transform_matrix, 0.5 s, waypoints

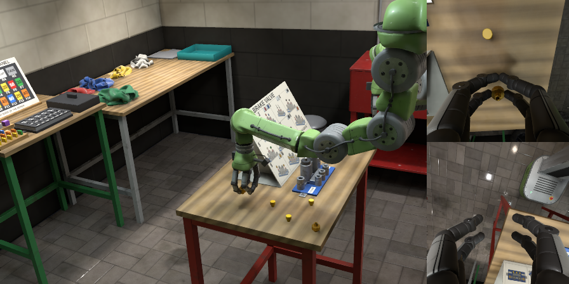R 265 -491 127, 0 0 -100, -29 96 0, 51, tips 19 -33 146, 18 33 147, -18 33 146, -18 -33 146. L 555 156 56, 1 1 -100, 9 100 1, 0, tips 19 8 143, 18 -6 142, -18 -18 146, -18 19 146. Base. Camera -116 1402 882, 49 -77 -41, -86 -50 -9
right matrix: -0.958 -0.287 0.002 0.265 -0.287 0.958 0.003 -0.491 -0.003 0.002 -1.000 0.127; gripper: 0.051; thumb: 0.019 -0.033 0.146; index: 0.018 0.033 0.147; middle: -0.018 0.033 0.146; ring: -0.018 -0.033 0.146
left matrix: -0.996 0.092 0.015 0.555 0.092 0.996 0.005 0.156 -0.014 0.007 -1.000 0.056; gripper: 0.000; thumb: 0.019 0.008 0.143; index: 0.018 -0.006 0.142; middle: -0.018 -0.018 0.146; ring: -0.018 0.019 0.146
base: 0.000 0.000 0.000

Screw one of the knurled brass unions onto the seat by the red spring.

right matrix: -0.958 -0.287 0.002 0.266 -0.287 0.958 0.002 -0.491 -0.003 0.001 -1.000 0.127; gripper: 0.050; index: 0.018 0.034 0.146; middle: -0.018 0.034 0.146; ring: -0.018 -0.034 0.146
left matrix: -0.901 0.433 0.000 0.456 0.433 0.901 0.002 0.066 0.001 0.002 -1.000 0.081; thumb: 0.019 0.007 0.142; index: 0.018 -0.004 0.141; middle: -0.018 -0.002 0.141; ring: -0.018 0.003 0.141
